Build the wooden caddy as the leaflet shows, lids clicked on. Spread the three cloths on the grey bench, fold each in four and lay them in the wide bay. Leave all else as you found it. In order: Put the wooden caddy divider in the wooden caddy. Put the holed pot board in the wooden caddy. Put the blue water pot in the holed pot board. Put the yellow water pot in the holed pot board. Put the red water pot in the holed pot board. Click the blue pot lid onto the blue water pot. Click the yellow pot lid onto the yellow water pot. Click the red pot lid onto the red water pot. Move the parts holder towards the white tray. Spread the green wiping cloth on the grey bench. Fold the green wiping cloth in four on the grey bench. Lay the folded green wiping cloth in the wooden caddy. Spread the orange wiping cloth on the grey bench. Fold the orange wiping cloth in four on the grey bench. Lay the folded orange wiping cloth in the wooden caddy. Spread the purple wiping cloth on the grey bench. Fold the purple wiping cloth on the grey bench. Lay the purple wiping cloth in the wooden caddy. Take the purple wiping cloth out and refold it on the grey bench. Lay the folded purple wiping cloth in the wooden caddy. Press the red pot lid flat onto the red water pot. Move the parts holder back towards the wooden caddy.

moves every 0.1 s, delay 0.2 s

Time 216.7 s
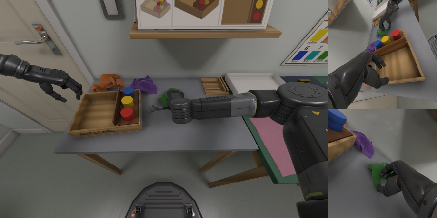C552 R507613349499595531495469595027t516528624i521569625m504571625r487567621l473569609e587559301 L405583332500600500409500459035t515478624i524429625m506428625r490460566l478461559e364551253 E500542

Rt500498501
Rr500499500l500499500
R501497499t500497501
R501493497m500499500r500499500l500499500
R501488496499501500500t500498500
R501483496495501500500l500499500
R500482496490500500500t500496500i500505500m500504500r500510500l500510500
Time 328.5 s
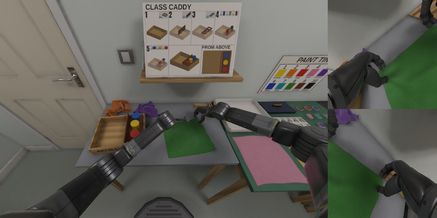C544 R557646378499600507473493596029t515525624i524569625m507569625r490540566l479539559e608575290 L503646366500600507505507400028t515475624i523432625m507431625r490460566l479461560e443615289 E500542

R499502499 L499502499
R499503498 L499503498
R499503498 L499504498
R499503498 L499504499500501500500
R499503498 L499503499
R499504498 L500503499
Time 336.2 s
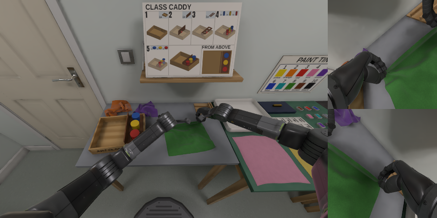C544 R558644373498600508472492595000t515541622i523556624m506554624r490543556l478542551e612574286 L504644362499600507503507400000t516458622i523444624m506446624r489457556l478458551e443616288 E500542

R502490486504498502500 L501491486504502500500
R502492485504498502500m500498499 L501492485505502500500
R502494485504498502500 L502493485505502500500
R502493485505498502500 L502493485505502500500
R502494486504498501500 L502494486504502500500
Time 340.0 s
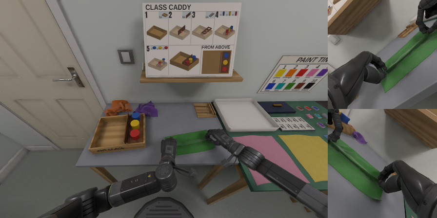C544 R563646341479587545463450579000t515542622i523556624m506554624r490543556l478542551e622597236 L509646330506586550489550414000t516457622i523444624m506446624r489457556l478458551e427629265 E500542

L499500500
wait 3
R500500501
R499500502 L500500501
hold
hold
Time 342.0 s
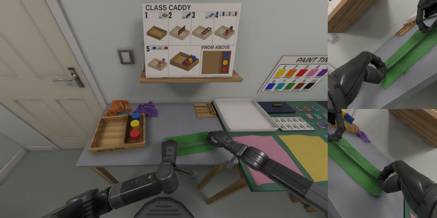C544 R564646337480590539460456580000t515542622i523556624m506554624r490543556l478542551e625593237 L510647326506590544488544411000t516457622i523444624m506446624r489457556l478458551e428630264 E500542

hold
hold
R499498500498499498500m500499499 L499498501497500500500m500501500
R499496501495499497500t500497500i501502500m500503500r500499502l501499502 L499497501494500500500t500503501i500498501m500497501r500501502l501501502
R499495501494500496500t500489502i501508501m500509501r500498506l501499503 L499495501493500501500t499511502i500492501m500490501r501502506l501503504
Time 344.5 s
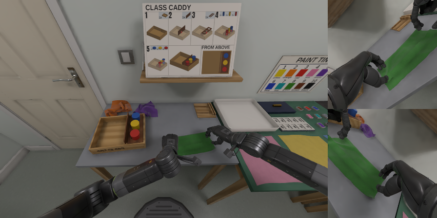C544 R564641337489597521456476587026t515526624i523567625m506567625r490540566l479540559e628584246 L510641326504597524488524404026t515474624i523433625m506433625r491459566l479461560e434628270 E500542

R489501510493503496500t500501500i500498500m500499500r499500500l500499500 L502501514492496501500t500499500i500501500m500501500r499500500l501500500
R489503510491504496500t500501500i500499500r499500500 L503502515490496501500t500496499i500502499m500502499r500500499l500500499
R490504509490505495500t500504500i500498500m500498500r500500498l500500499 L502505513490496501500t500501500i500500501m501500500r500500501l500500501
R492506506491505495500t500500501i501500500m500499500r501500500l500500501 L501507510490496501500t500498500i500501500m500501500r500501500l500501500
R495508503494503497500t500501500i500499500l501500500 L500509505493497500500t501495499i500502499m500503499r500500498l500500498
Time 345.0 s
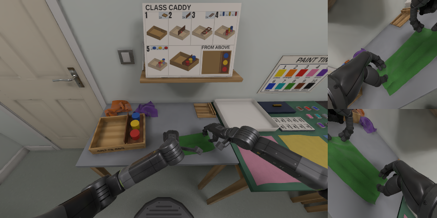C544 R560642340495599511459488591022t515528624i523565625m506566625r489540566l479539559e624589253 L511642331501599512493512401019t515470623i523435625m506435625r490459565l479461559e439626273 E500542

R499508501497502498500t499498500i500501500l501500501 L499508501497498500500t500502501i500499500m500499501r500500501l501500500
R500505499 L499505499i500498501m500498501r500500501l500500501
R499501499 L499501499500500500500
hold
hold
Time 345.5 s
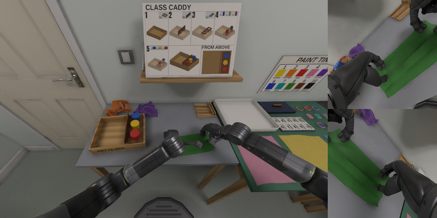C544 R559646341499600503463497593021t515529624i524565625m506565625r491540566l479539560e620594258 L512646333500600504497504400021t515471624i523434626m506435626r490460566l479461559e443626274 E500542

hold
R499500500 L500500500
R499501500 L500501500
R499502500 L500502500
R499503499 L499503500
R499503499500500501500 L499504500
R499504500 L499504499
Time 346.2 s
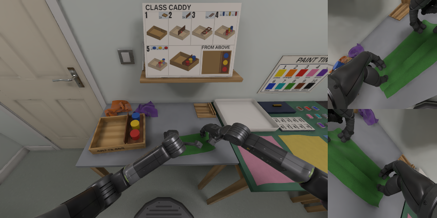C544 R559647341499600503463497593022t515528624i524565625m506565625r491540566l479539560e620594258 L512647333500600504496504400022t515472624i523434626m506434626r490460566l478461560e443626274 E500542

R500504500 L499504499
R499504500 L499504500
R499503500 L499504500
R499499500 L499499500
L499499500
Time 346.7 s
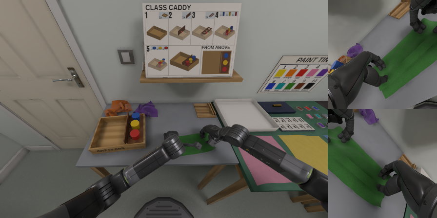C544 R559649341498600503463496593021t515529624i524565625m506565625r491540566l479539560e619595258 L512649333500600504496504400022t515472624i523434626m506434626r490460566l478461560e443626273 E500542

Rt501499501
hold
Rt501500501
hold
hold
Rt501499500 L499500500
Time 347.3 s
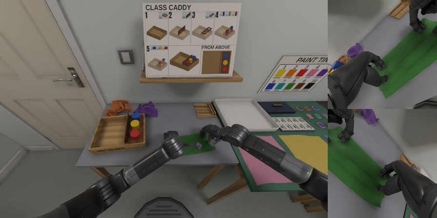C544 R559649342499600503463496593021t515528625i524565625m506565625r491540566l479539560e619595258 L512649333500600504496504400022t515472624i523434626m506434626r490460566l478461560e443626274 E500542

hold
R499501499 L499501500
hold
Rt501499500
R499501500
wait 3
R499501500498500499500 L499501500498500500500
R499502501496500499500t501498500 L499501501496500500500
R499502501496500498500 L499501501495500500500
R499501500497500498500 L499501501496500500500
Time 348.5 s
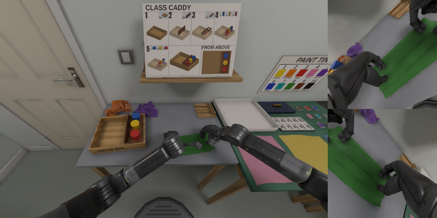C544 R559649342499600502463498593021t515529624i524565625m506565625r491540566l479539560e619595258 L512649333500600502496502400022t515471624i523434626m506434626r490460566l478461560e443626274 E500542

R499501500498500499500
hold
R499501499i500501500m500501500
Rt500503500i500499500m500499500l500500499
Rt500508498i499497499m500497499r500500497l500500498
Rt500509498i499496499m500496499l500500497 Li501501499
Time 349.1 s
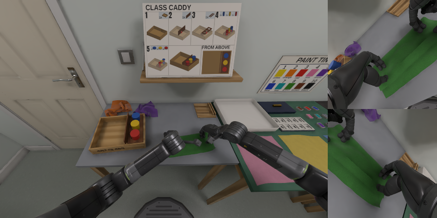C544 R559649342501600498463502593022t515528624i524565625m506565625r491540566l479539560e618595260 L512649333500600497496497400022t515472624i523434626m506435625r490460566l478461560e444626275 E500542

Rt500506499r500500497
Rt500501500i500499500m500499500r500500497l501500497
Rt500498501i500500501m500501501 Lt500503499i500497500m500497499
R500500498t500490502i501508502m500509502r499500500l501500500 L499501498t500510499i500491500m501490499
R500500497t499475503i501523502m501523502r500500502l500500503 L499501497501500500500t500518499i499486500m501483499
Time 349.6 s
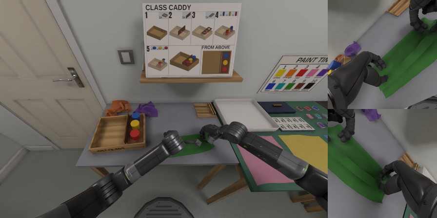C544 R559649342501600498463502593011t515536623i523562624m506561624r491540561l479539555e618595260 L512649333500600497496497400022t515472624i524435625m506435625r490460566l478461560e444626275 E500542

R501501496t500467501i501529501m500526501r500500502 L499501496t500523499i499480500m500481500
R501502496500500500500t500470499i500528499m500527499r500500502l500500503 L499501496t501527499i499475500m499478500
R501502496t500484498i500521497m500520498r500500502l500500502 L499501497t500519500i499472498m499477499
R501502497500500500500t500495499i500514497m500514498 L499501497500500500500t500506501i500478497m499482499
R501501498i500505499m500509499r500500502 L499501497t499498501i500491498m500489499
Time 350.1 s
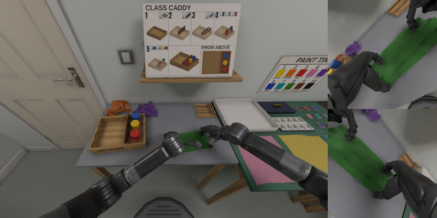C544 R560649340501600498463502593078t515500625i524593626m506592625r490540564l479539559e619595260 L512649332500600499496499400078t516501623i523408625m506408624r490460566l478461560e444626274 E500542

R500500497501500500500i500496501m500504500 L499500497t500496501i501506502m500496500
R500500496i500494502m500501501 L499500497501500500500i501511503m500501501
R500500496i500495501m500498501 L499501496m500504501
R501501497i500497501m500496502 L499501496i500505501m500506501
R501501497500500500500i500497500m500494501 L499501495i500504500m500507501
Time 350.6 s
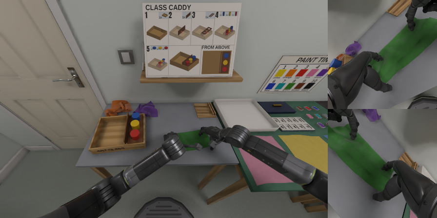C544 R560649338500600500463500593088t515498624i524598625m506604624r491540566l479539559e620594257 L512650330500600500496500400089t515502624i524401625m506395624r490460566l478461560e443627272 E500542

R501501496m500493501 L499501495i500504500m501507501
R502502495500500500500i500498500m500493501 L499501496500500500500m501506501
R501502496m500494501 L499501496m500506502
R501502496i500501500m500494501 L500502496m500506502
R501501496499500500500 L500502496500500500500i500499500m500505501
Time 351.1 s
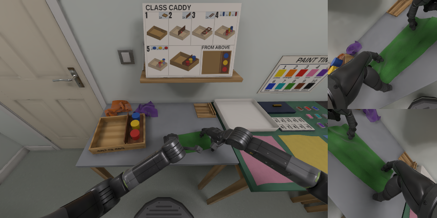C544 R561649337500600502463499593083t515498624i524594625m506598625r491540566l479539559e622593255 L511650328500600501496501400083t515502625i524406625m507402625r490460566l478461560e442627271 E500542

R501502496m500495501 L499502495m500505500
R501502496500500500500 L499501495m500505500
R501502496 L499501496
R501502497499500500500
L499502499
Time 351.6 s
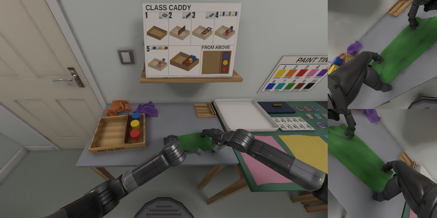C544 R561649335499600502463497593082t515498624i524595625m506595625r491540566l479539559e623592254 L511649326500600502496502400081t515502625i524405625m507406625r490460566l478461560e442628270 E500542

hold
Lm500501500
Rt500500501m500498500
hold
Lm500500501
Rm500499500
L499501499t499500500
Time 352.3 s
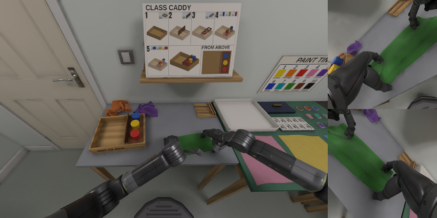C544 R562649335499600502463498593081t515499625i524595625m506594625r491540566l479539559e623591253 L511649326500600502496502400081t515502625i524405625m507406625r490460566l478461560e442628270 E500542

R500500499 L499499500
R499497499t499499499m500500501 L499497500m499500500
R499494500m500500501 L499494500
R499492501t500500499m500501500 L500492500
R499492500 L499492500m500499500
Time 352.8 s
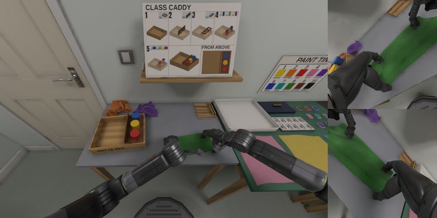C544 R562649334499600502463498593081t515498625i524595625m506594626r491540566l479539559e623591253 L511649325500600502496502400081t515502625i524405625m506406626r490460566l478461560e442628270 E500542

R499493500 L499493500500501500500
hold
hold
hold
R499499501t500508500i500494500m500495499 L499499501t500495500i500506500m501505500
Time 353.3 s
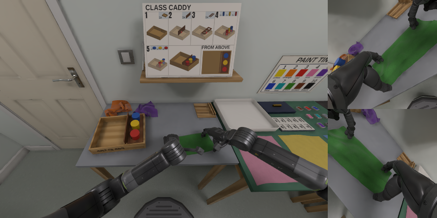C544 R562646335499600502463498593082t515499624i524595625m506595626r491540566l479539559e624590253 L511646325500600502495502400082t515502625i524405625m506405626r490460566l478461560e443628271 E500542

R498499502t500514500i500488500m500489499 L500499502t500490500i500512500m501511500
R498498503t500514500i500487500m500488500 L500499504t500489500i500513500m500511500
R498498503t500513500i500488500m500488500 L499499505t500490500i500513500m500512500
R498498504t500511500i500488500m500488500 L499498505t500490500i500512500m500512500
R497499504t500509500i500488500m500488500 L499498504500500499500t500490500i500512500m500513500
R497499504t500509500i500489500m500489500 L500498504t500491500i500510500m500513500
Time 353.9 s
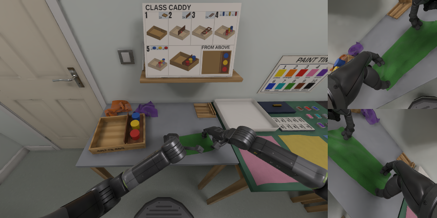C544 R561646336499600502463498593048t515516624i524579625m506579625r491540566l479539559e623590254 L511646327500600501495501400052t515489625i524422625m506420626r490460566l478461560e443627271 E500542

R497499503t500507500i500495500m500496500 L499499504t500490500i500505500m500506500
R497498504t500502500i500496500m500496500 L499499504t500499500i500501500m500502499
R498498504t500502500i500498500m500497500 L499499504t501495499i499504500m500504499r500500499l501500499
R498498504m500498500 L499499504t500496500i500501500m500502500r499500500l501500500
R498498504t500501500m500499500 L500499505t500496500i500501500m500501500r499500500
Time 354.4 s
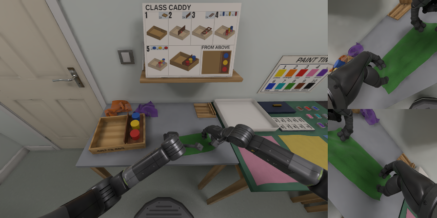C544 R560646338499600501463498593026t515526624i524567625m506568625r491540566l479539559e622592256 L511645329500600501495501400028t515477625i524433625m506433625r490460566l478461560e443627272 E500542

R497498504t500501500i500499500m500499500 L500498505t500493499i500503499m500503499r500500499l500500499
R497499504t501506499i500497499m500497499r500501498l500500499 L499498504t500499500i500501500m499500500r501500500l500500501
R497499504t500501500i500499500m500499500r500501500l500500501 L499499504i500499500m500499500r500500501l500500501
R498498504i500501500m500501500 L499499504500499500500
R498498503l500500501 L499498503
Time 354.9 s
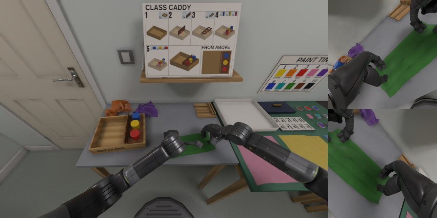C544 R559645340499600501463498593018t515530624i524563625m506564625r491540565l479539559e621593258 L512645332500600501495501400019t515471624i524437625m506436625r490460565l479461559e444626273 E500542

L499499502
Ri500501500 L499499501
R499499500
hold
hold
hold
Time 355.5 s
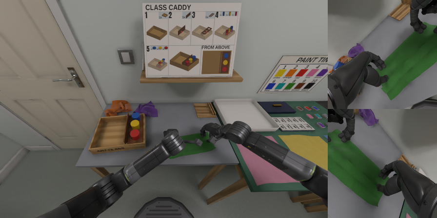C544 R559645341499600502463498593022t515528624i524565625m506565625r491541566l479539560e620593259 L512645333500600501496501400022t515472624i524435625m506435625r490460566l478461560e444626274 E500542

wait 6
R499498499
hold
hold
hold
R500501500499500499500 L500501499
R500503500 L501503498
R499503499 L502503498
R499503499 L501503498
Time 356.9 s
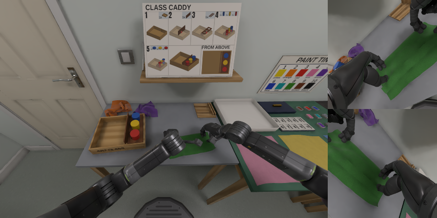C544 R559645341500600501463499593022t515528624i524565625m506565625r491541566l479539560e620593259 L512645333500600501496501400022t515472624i524435625m506435625r490460566l478461560e444626274 E500542

R499503499 L501503498500501500500
R499503500 L501503498
R499502500
L500500499
hold
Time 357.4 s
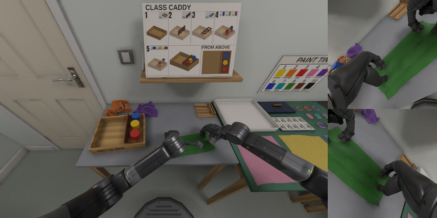C544 R559647341500600501463499593022t515528624i524565625m506565625r491541566l479539560e620594259 L513647332500600501495501400022t515472624i524435625m506435625r490460566l478461560e445626273 E500542

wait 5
L499499499
hold
hold
hold
R499500499 L499500500
R499502499 L499502500
R499503499 L499504500
R499504500 L499504500
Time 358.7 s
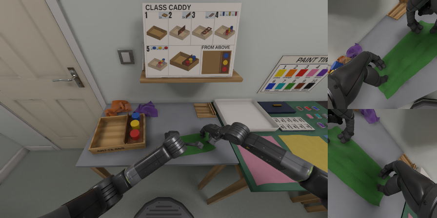C544 R559648341500600501463499593022t515528624i524565625m506565625r491541566l479539560e619594259 L513647332500600501495501400022t515472624i524435625m506435625r490460566l478461560e445626273 E500542

R499504500 L499504500
R499505500 L499504499
L499504499
Lt501500500
R500503500 L499502501
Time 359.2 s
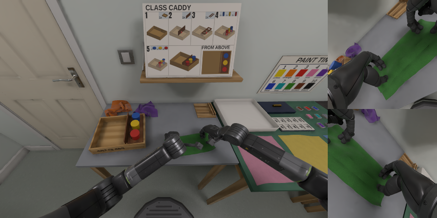C544 R559649341500600501463499593022t515528624i524565625m506565625r491541566l479539560e619595259 L513649332500600501495501400022t515472624i524435625m506435625r490460566l478461560e444627273 E500542

Rt501505500i500498500m500498500r499500499l500500499
R500502500t501509498i499496499m500496499r499500497l501500497
Rr500500497 L499502500
Rt501504499i500498500r500500497l501500497
Rt500499500r500500497l500500497 L499501500
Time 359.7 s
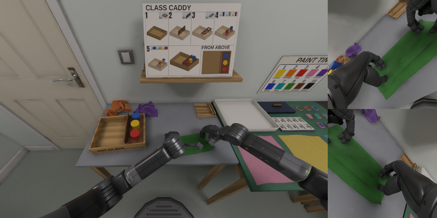C544 R559649341500600501463499593016t515532624i523563625m506563625r490541565l479539559e619595259 L513649332500600501495501400022t515471624i524435625m506435625r490460566l478461560e445627273 E500542

Rt500497501i501501500m500501500
Ri500501500m500501501r500501499l500501499
Rt500497501l500501500 Lt501501501
Ri500501501m500501501r500500501l500500501
R499502500t500496501r500500502l500500502
Rr500500502 Lt502501500
Rr500500502l501500502
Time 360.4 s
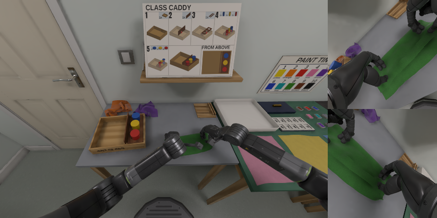C544 R559649341500600501463499593013t515535623i523562625m506563625r490541561l478540555e619595259 L513649332500600501495501400022t515472625i524435625m506435625r490460566l478461560e445627273 E500542

R500502499i500502500 L499502499t502505500i500496500m500496500
R500502498t500492502i501507501m500506501r500500502 L499502498t502512500i500491500m500491500
R501502496t500484502i501514501m500514501r500500502l500500501 L499501496t502519500i500486500m500486500
R501502495500500500500t500481501i500516500m500516500l500500502 L499502496t501520499
R501503495t500482501i500514500m500513500r500500501 L499502496t500516499
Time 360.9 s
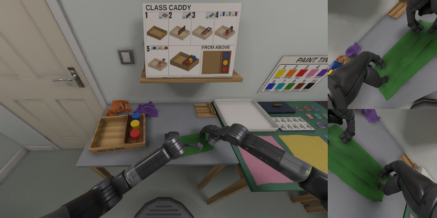C544 R559649341500600501463499593020t515531624i524566625m506566625r490541564l479540558e619595259 L513649332500600501495501400034t516477624i524428625m506428625r490460566l478461560e445627272 E500542

R501503495501500500500t500484500m500508500 L499502496
R502503495t500487500i500502500m500503500 L498501495t499507500
R502503495t499489500m500499500 L498501495t498495501i500502500m500502500r500500499l500500499
R502503496i500499500 L498502496t498488501i500504500m500504500r500500497l501500497
R502503496501500501500m500499500 L499502496t498486500i500505500m500505499
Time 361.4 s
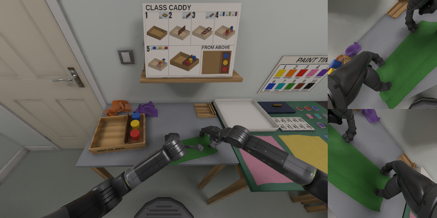C544 R560649339500600502463498593053t516513624i524581626m506582625r490541566l479540560e621594257 L513649330501600501496501400059t518495624i524420625m506420625r490460566l478461560e444627271 E500542

R502503496t498495500 L498502497i500504500r500500497l501499497
R501503497t497496500 Li500504500m500503500r500500497l501499497
Rt497497500 Lm500503501r500500497
R500502499 L498502501501500500500t498499500i500502500r500499497l500500498
Rt497498500 Li500502500m500502500r500499499l500499499
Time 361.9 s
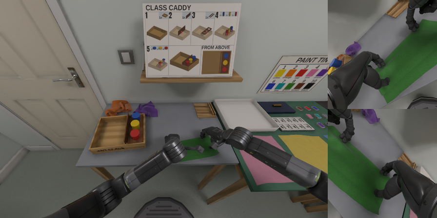C544 R560649338498600503463497593055t516510624i524580626m506580625r490541566l479540560e622593256 L513649328501600501496501400039t517481624i524427625m506426624r490460561l479460555e444628271 E500542

Rt497499500 Lr500499500
Rt498501500i500499500m500499500 Lr500499502l500500502
Rt499507500i500496500m500497500r500500499l500500499 L498502500r500500502
Rt500510499i500495499m500495499r500500497l500500497 Lt498500500r500500502l500501502
Rt500510499i500495499l501500497 Lr500500502l501501502
Rt499506500m500497500r500500497 Lr500500502
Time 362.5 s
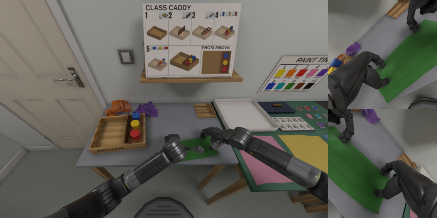C544 R560649338499600503463497593053t516511624i524579626m506579625r490541565l479540559e622593255 L513649328501600502496502400037t517481624i524429625m506428625r490459561l478460556e444628270 E500542

Ri500498500m500497500r500500497l500500498
R500501500l500500498 L498501500500500501500
R500498500501502499500t499501500r500501498l500501498 L499498500501499501500r500500501l500500501
R500495501i500499500r500501500 L499495500
R499492501500503500500t499500500r500500501l500500501 L499492500501498500500
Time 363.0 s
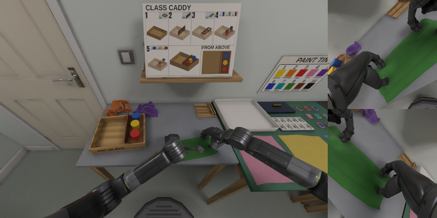C544 R561649338499600503463497593039t516520624i524573625m506573625r490541560l479540555e622593255 L513649328500600502496502400037t516480624i524429625m506428625r490459564l479461558e444628270 E500542

R499491500500503500500r499500502l500499502 L499491500501498500500i500497500m500498500r500500502l500500501
R499491499t500496501i500505501m500505501 L500491500501498500500t500506500i500492500m500492500
R499492499500502500500t500493501i500508501m500507501r500500502l500500502 L500492499501499501500i500491500m500492500
Rt500494500i500506500r500500502l500500502
R499498500m500503500r500500502 L499498500i500498500
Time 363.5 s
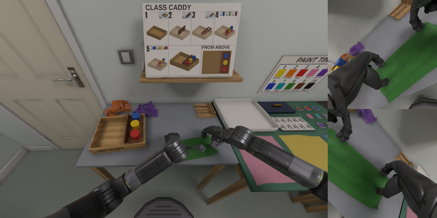C544 R561646337499600503467497594040t515519624i524574625m506574625r490541562l478540556e622592255 L513646328500600503499503400041t515482624i524425625m506425625r490459566l479461559e445628271 E500542

Rr500500502l500500502
Rt500506500i500495500m500494500r500499502l501499502 Lt500494500i500505500m500505500
R500498502t500511500i500489500m500489500 L498498502t500491500i500511500m500510500
R501497504t500504500i500499500m500498499l501500500 L496497505t500497500i500501500m500501500
R501496506i500499500m500499500 L494496507500500499500t500493500i500502500m500501500r500500498l500500499
R501496508t500503500i500496500m500496500 L493496508t500498500i500504500m500504500r500501500l500500501
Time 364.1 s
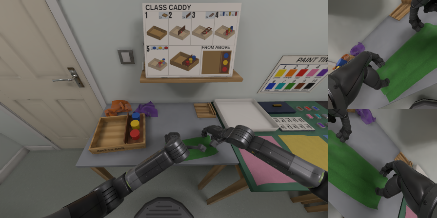C544 R561644338499600503468497595041t515519624i524574625m506574626r490540566l479539560e622592255 L513645328499600504499504400041t515481624i524425625m506425625r490459566l479461559e446627271 E500542

R501495508t500504500i500495500m500495500 L493495508t500497500i500505500m500504500l500500501
R501496507t500505500i500496500m500496500 L493496507t500498500i500504500m500504500r500500501
R501497505t500504499m500498499 L495497505t500497500i500501500m500501500r500499500l500500499
R500497503t500501500m500499500 L497498504t500501500i500501500l501500500
Lt500499500i500501500m500501500
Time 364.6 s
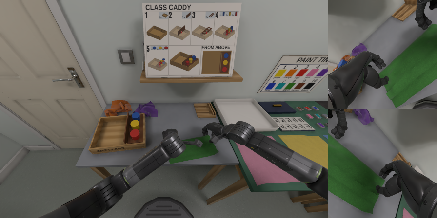C544 R562643341499600503468497595031t515524624i524570625m506569625r490540566l479539559e621592257 L510643332500600504499504400032t515477624i524430625m506429625r490460566l478461560e444626273 E500542

R499499500 Lt500495499i500504499m500503499r500500498l500500499
Lt500499500i500501500m500500501r499500500l500500499
Lt500497500i500502500m500501500r500500499
Lt500502501i500498501m500500501r500500501l500500501
Li500498500
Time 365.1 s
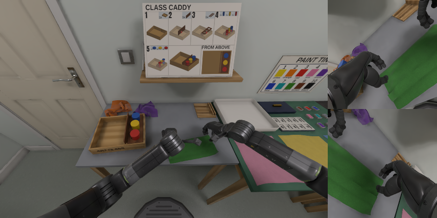C544 R562642342499600503468497595029t515525624i524569625m506568625r490540566l479539559e621592258 L509642333500600504499504400026t515473624i524433625m506432624r490459565l479461559e444626273 E500542

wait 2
R499502499500499500500 L498502498
R499505499 L498506497
R499507498 L498508497500499499500
R499507498 L499508497
R499508498 L499507497
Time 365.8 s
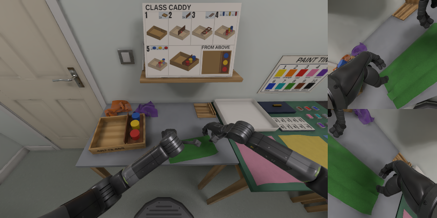C544 R562644342499600503467497594029t515525624i524569625m506568625r490540566l479539559e621592258 L509644333500600504499504400028t515475625i524431625m506432626r490460566l478461560e443627273 E500542

R499507498 L499506497
R499504498 L499504498
hold
R499499500
hold
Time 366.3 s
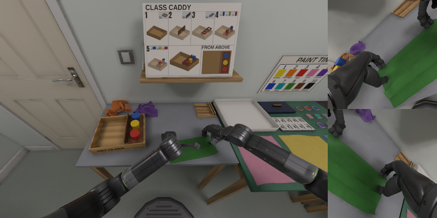C544 R562647341499600503467497595029t515525624i524569625m506568625r490540566l479539559e621593257 L509647331501600504500504400028t515475625i524431625m506432626r490460566l478461560e442628270 E500542

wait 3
R499501500 L499501500
R499504500 L499503500
R499505500 L499505500
R499505500 L499505500
R499505500 L499505500
R500506499 L499505500
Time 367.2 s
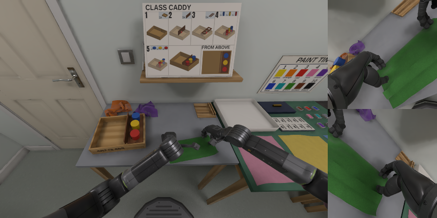C544 R562649341499600503467497595029t515524624i524569625m506568625r490540566l479539559e620594257 L509649332501600504500504400028t515475625i524431625m506432626r490460566l478461560e442628270 E500542

R500505500
R500504500 L499503501t500501500
Lt501502500
R500503500
hold
